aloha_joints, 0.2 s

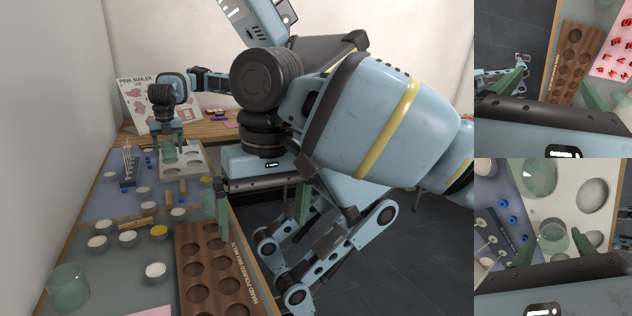R joints 132 53 -96 118 -86 88 -26, 463 -240 54, 0 -1 -100, -100 0 0, 70. L joints 146 87 -86 131 -71 108 -43, 344 389 163, 0 0 -100, 100 -1 0, 110. Torso joints 292. Base. Camera 467 688 408, -25 -88 -40, -96 28 -2
[2.551, 1.514, -1.506, 2.288, -1.248, 1.888, -0.753, 1.00, 2.299, 0.934, -1.681, 2.060, -1.503, 1.537, -0.452, 0.64, 0.292, 0.000, 0.000, 0.000]

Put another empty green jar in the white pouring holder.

[2.551, 1.515, -1.506, 2.288, -1.248, 1.888, -0.753, 1.00, 2.336, 0.931, -1.649, 2.053, -1.455, 1.582, -0.453, 0.64, 0.292, 0.000, 0.000, 0.000]
